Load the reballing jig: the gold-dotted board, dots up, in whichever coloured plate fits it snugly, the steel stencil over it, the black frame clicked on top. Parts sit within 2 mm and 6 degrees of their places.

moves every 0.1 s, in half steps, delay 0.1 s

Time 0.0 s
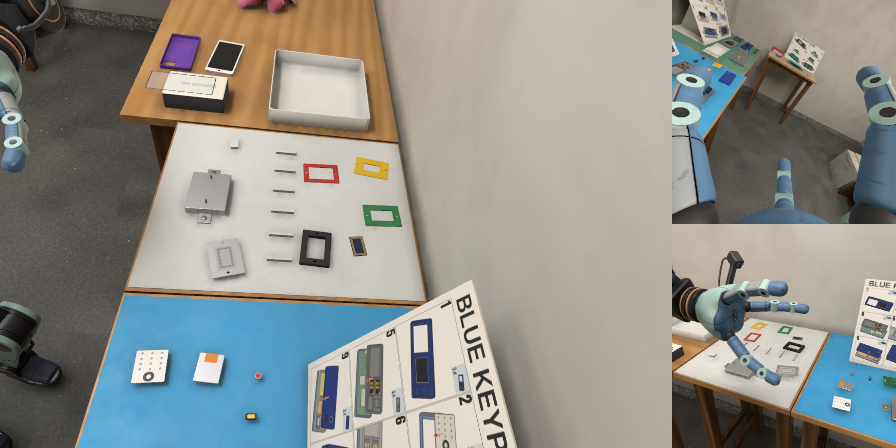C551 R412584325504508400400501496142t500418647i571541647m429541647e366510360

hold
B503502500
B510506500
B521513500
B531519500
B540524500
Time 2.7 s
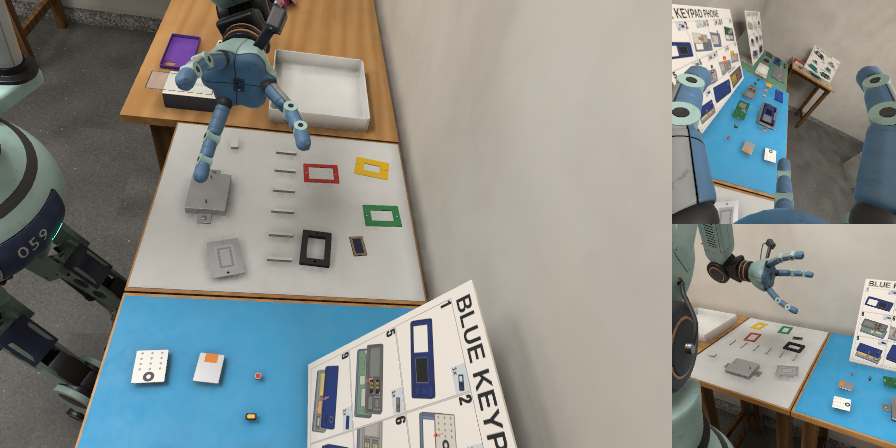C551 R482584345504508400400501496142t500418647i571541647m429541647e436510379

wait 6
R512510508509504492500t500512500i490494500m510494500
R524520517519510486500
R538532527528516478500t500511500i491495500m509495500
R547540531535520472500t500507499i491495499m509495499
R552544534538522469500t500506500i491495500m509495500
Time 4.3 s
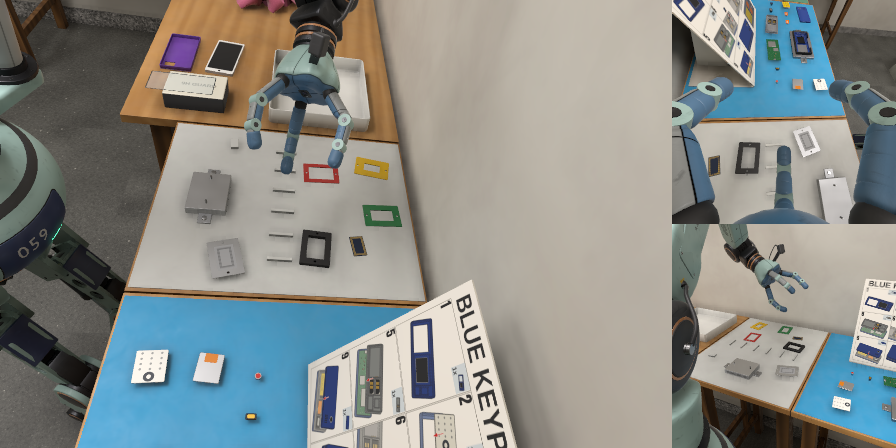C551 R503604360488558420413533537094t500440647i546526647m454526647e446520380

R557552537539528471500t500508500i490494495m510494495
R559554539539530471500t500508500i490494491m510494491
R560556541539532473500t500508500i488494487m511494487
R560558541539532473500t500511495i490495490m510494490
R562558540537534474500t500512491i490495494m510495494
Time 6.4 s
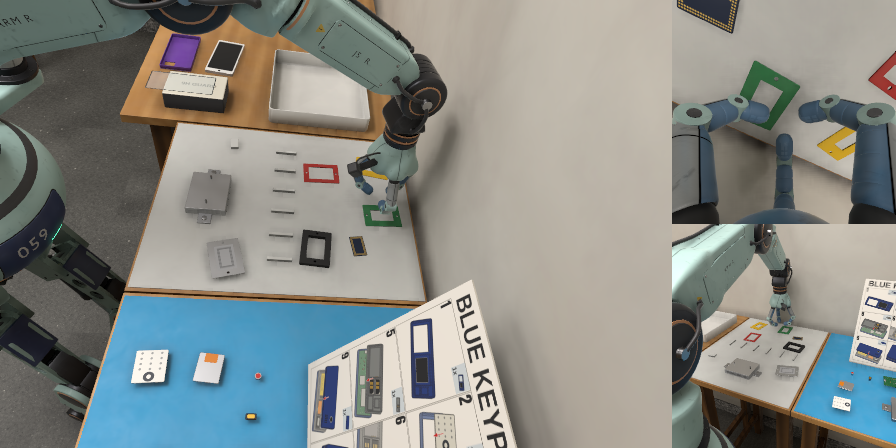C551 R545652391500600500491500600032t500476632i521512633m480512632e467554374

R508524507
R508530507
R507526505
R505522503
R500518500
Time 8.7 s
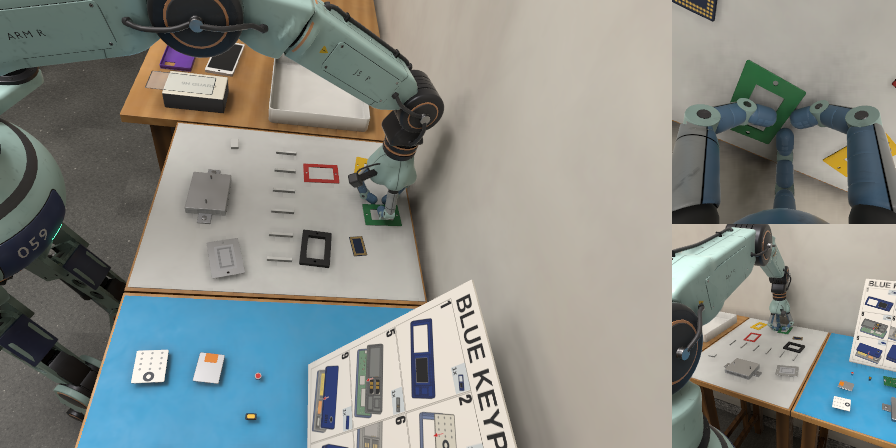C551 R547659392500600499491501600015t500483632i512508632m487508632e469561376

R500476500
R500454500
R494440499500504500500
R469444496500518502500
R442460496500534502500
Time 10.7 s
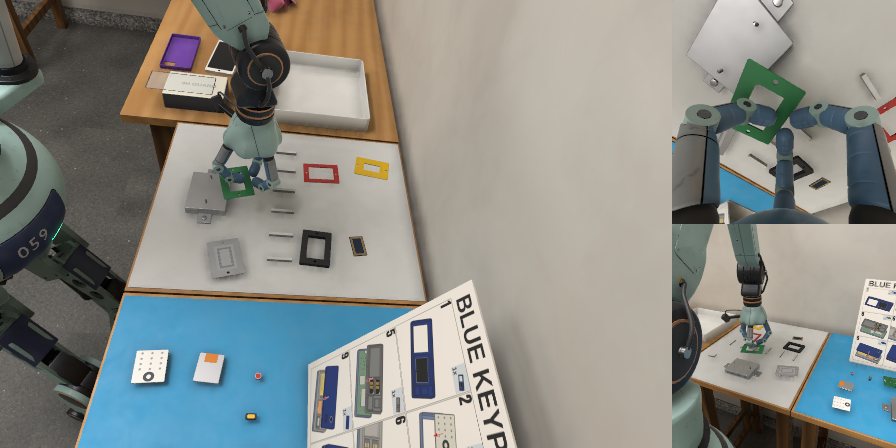C551 R478645386494600500597506522015t500483633i512508632m488508631e438510370

R444508496498534502500
R465516497498522500500
R484522499498510502500
R494518501
hold
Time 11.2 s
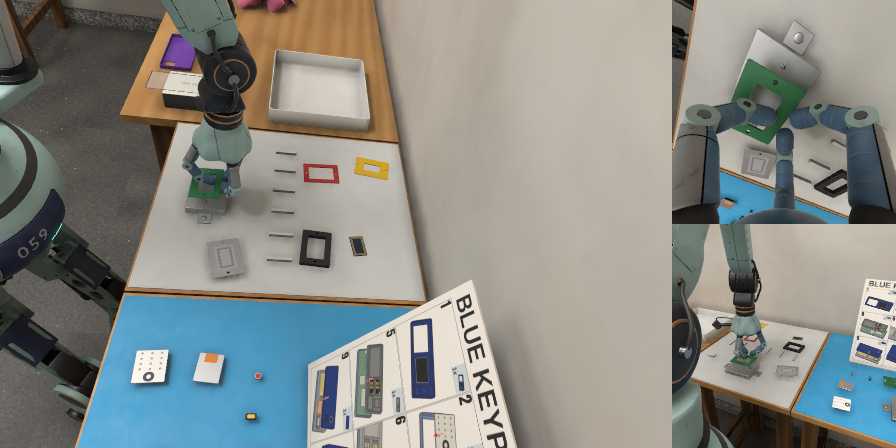C551 R469649385492600499600508504015t500483633i512508632m488508631e438510370

hold
hold
hold
R501510506502502498500
R501518512
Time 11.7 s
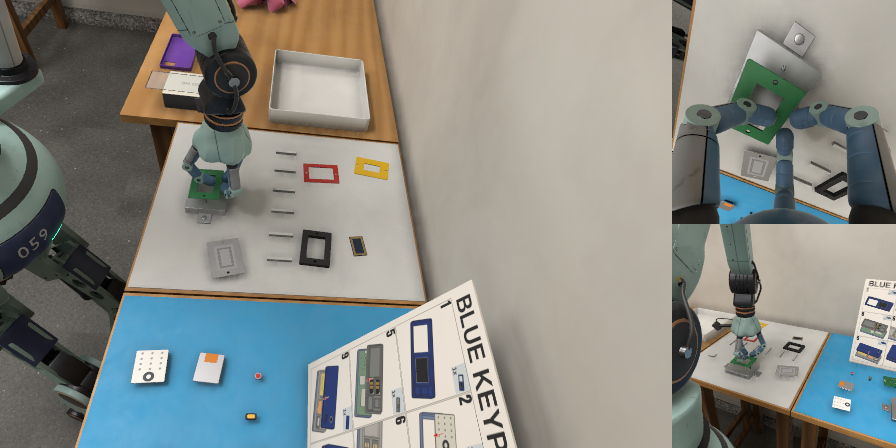C551 R470650386493600500600507503015t500483633i512508632m488508631e438510370

R500520510500502498500
R501516506
R500514500
R500514500
R500510500
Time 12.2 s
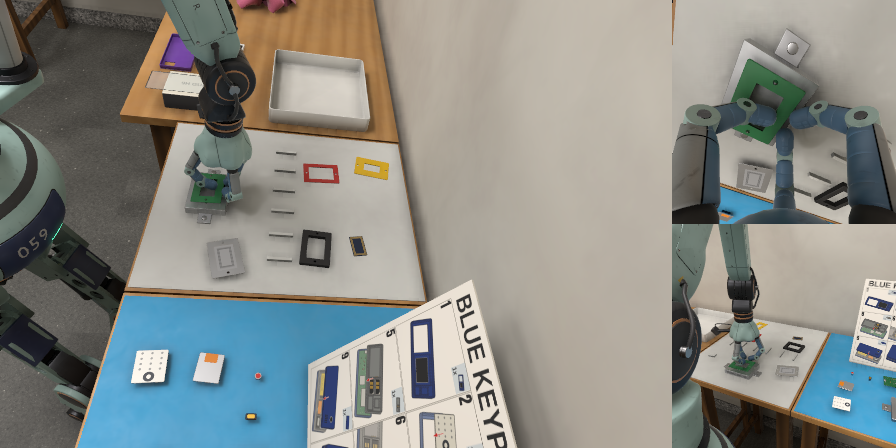C551 R470655387494600500600506502015t500483633i512508632m488508631e441513372

hold
hold
R500498500
R500496500t500499499i504501500m497501500
Rt500491501i511505501m490505501
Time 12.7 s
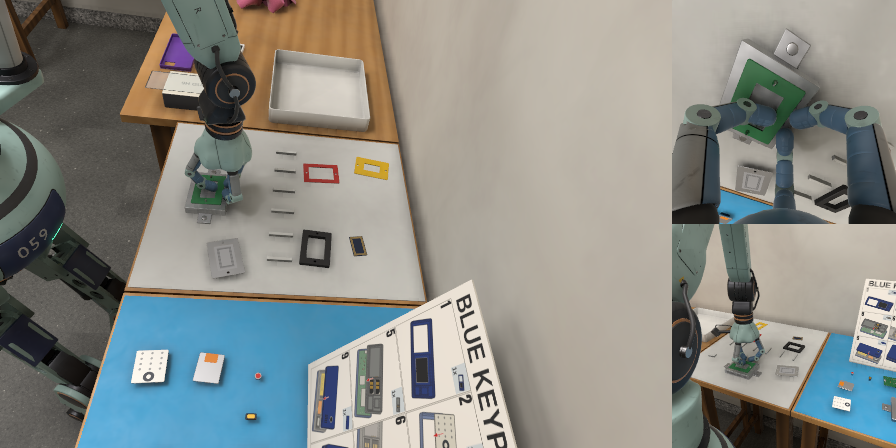C551 R470655387494600500600506502015t500483633i512508631m487508631e441513372

Rt500486501i515507501m485507501
Rt500486501i513507501m487507501
Rt500492501
Rt500497500
hold
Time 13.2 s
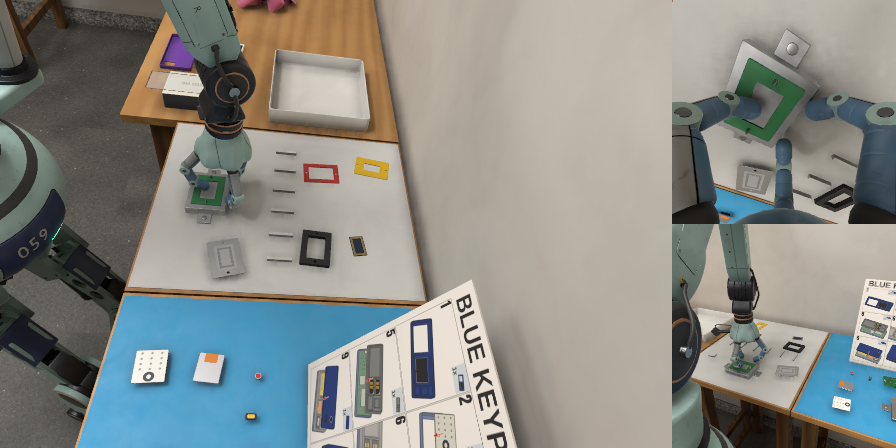C551 R470655387494600500600506502047t500468634i527516633m473516632e441513372

R500496500t500500499
R502478500
R509460496502500498500
R532454489502498489500
R561458479502496479500
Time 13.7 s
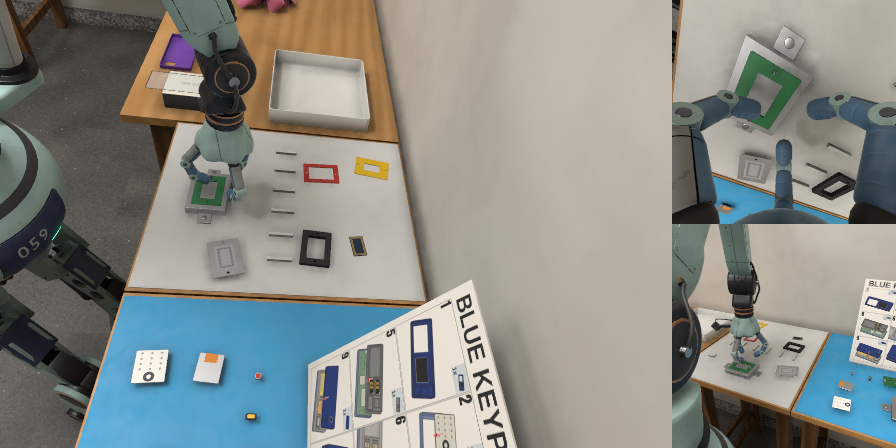C551 R473648386497600501600503503048t500468633i528516633m472516632e436509370

R582470472502494473500
R592484470502494471500
R594490470500494473500
R595492468501494475500
R597496467501494484500
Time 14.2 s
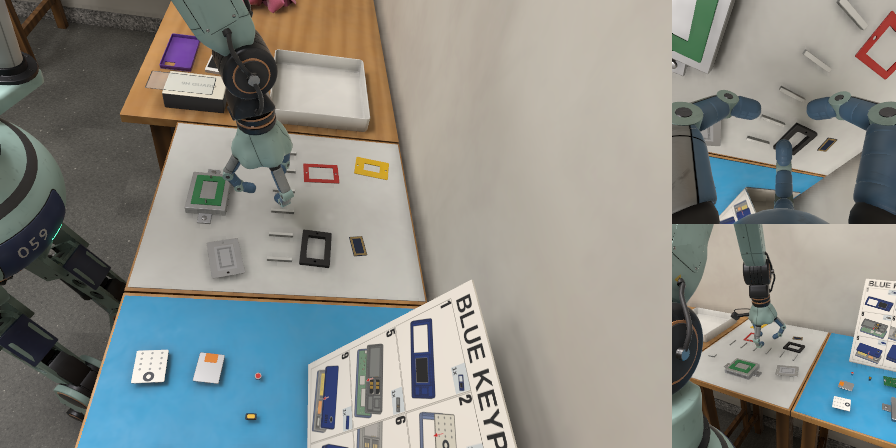C551 R498642378521598503597479508048t500468633i528516633m472516632e438509365

R597500467498494492500
R597504467497492503500
R598508469497494513500
R598510469496494521500
R596514470495494526500
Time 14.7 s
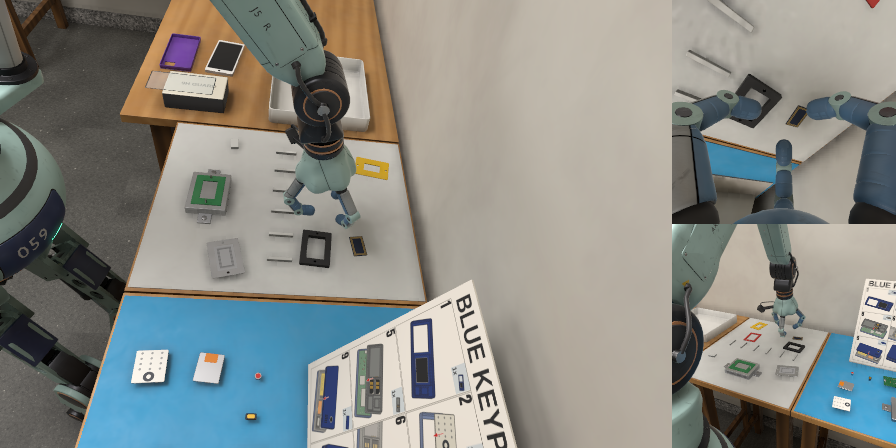C551 R524644370514599502598486515048t500468633i528516633m472516632e452523362

R577522476495496524500
R555530482497496517500
R531530491498498509500
R512526498
R504516501
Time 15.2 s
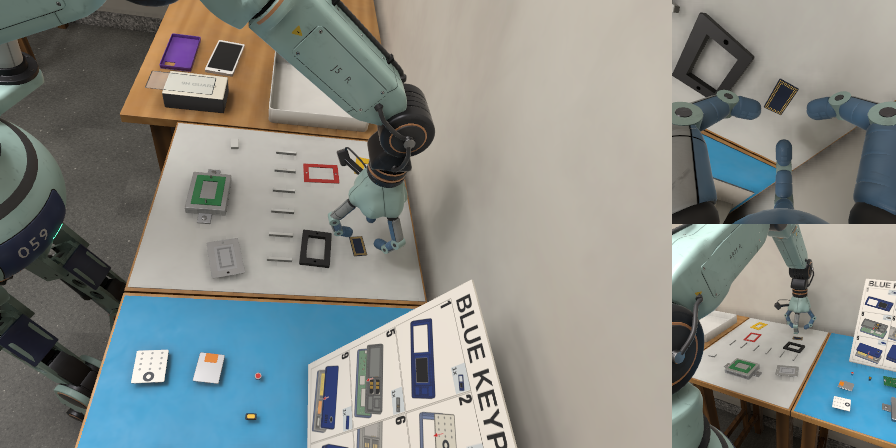C551 R537651366500600500598500518048t500468633i528516633m472516632e464542361

R500506500
R500500500
hold
hold
R500518500
R502534502502498500500
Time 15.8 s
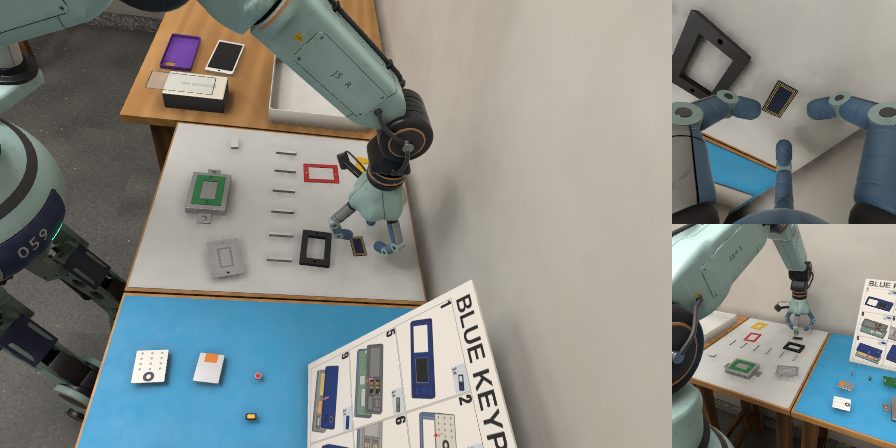C551 R537652366500600500598500518048t500468633i528516633m472516632e464543361

R502538502
R500530500
hold
R500504500
hold
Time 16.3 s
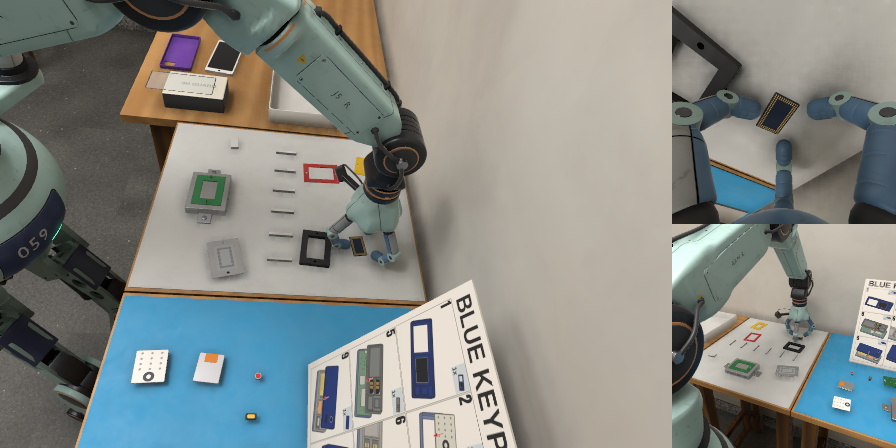C551 R537659366500600501598500519048t500468633i528516633m472516632e466546361

hold
R500504500t500511500i490494500m510494500
R500506500
Rt500510500i491495500m510494500
R500504498m504498500
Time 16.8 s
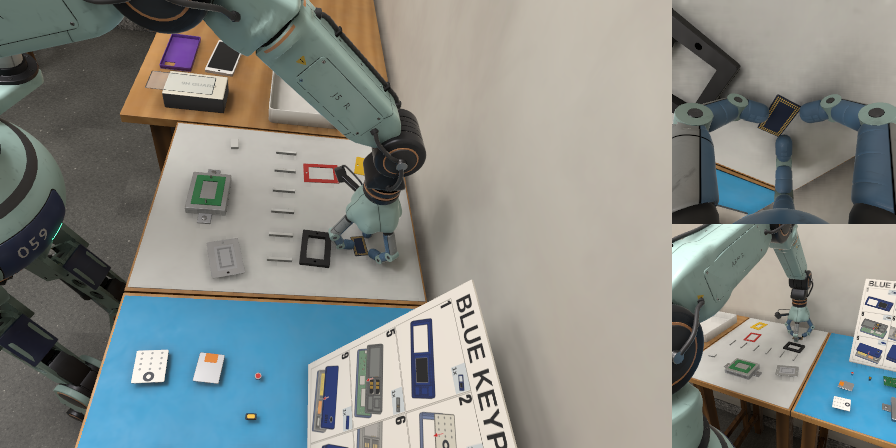C551 R537659366500600501598499519032t500476633i520512633m479512633e466547361

Rt500501498i498499498m502499498
Rt500502498i497498498m503498498
hold
Rt500502499
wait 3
R500492500
R500478500
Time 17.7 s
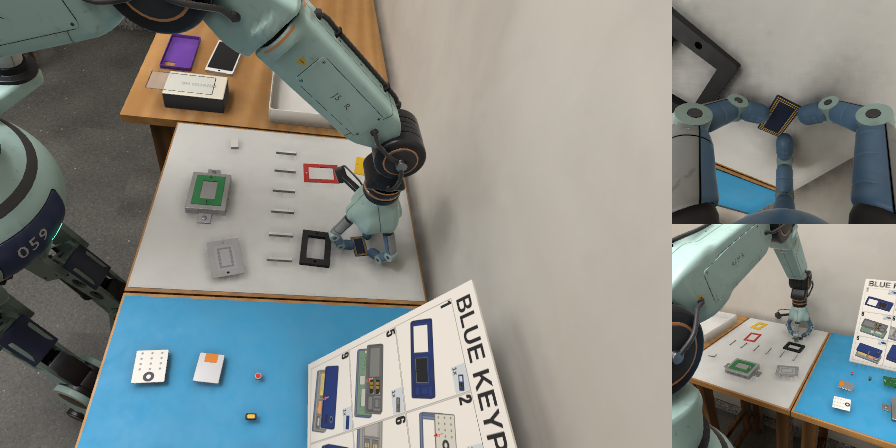C551 R537659366500600501598500519030t500476632i519512632m480512632e466546361

R498454500
R490438502
R462442512498502500500
R431458523498506502500
R408476528500506502500
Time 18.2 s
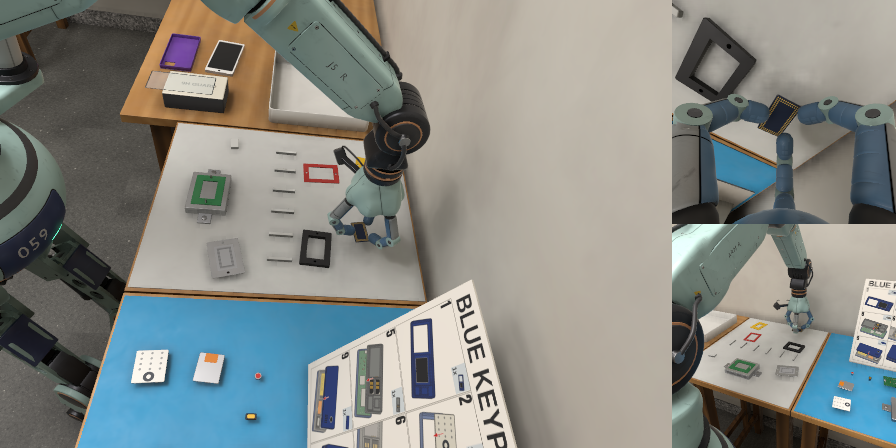C551 R531647367501600500598499517030t500476633i519512632m481512632e459533362

R396488530500506502500
R394496531500506502500
R396498530500508502500
R394498533500508502500
R394500533500506502500
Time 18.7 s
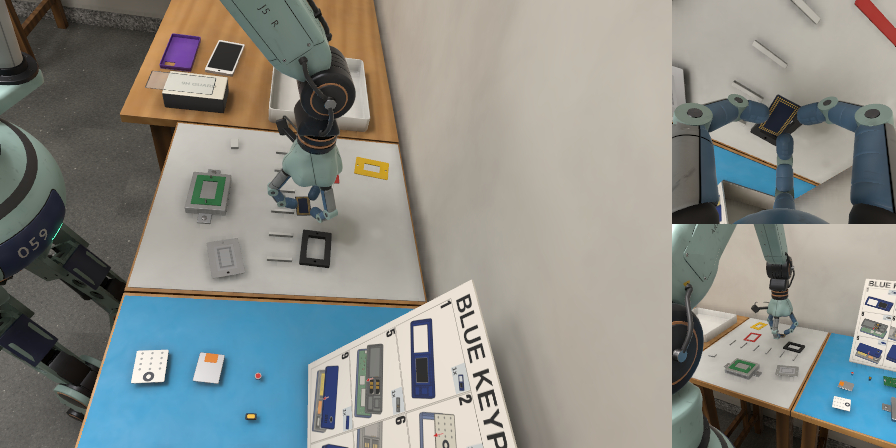C551 R503644375500600500599500511029t500476633i519512632m481512632e445516365

R394502533500506502500
R394502531500508502500
R396502530498508502500
R400506529500506502500
R421522525500504502500
